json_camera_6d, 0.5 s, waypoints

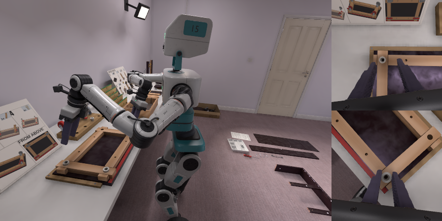R -208 86 970, -36 92 18, -53 -36 77, 25. L -416 115 690, -40 85 35, -1 -39 92, 51. Base. Camera 569, 6 -92 -39
{"right": {"position": [-0.208, 0.086, 0.970], "rotation": [-0.766, -0.179, -0.617, -0.535, -0.355, 0.767], "gripper": 0.025}, "left": {"position": [-0.416, 0.115, 0.690], "rotation": [-0.917, -0.365, -0.163, -0.009, -0.390, 0.921], "gripper": 0.051}, "base": [0.000, 0.000, 0.000]}

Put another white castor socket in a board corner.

{"right": {"position": [-0.210, 0.091, 0.971], "rotation": [-0.768, -0.183, -0.614, -0.527, -0.363, 0.768], "gripper": 0.000}, "left": {"position": [-0.416, 0.115, 0.690], "rotation": [-0.917, -0.365, -0.164, -0.009, -0.390, 0.921], "gripper": 0.051}, "base": [0.000, 0.000, 0.000]}
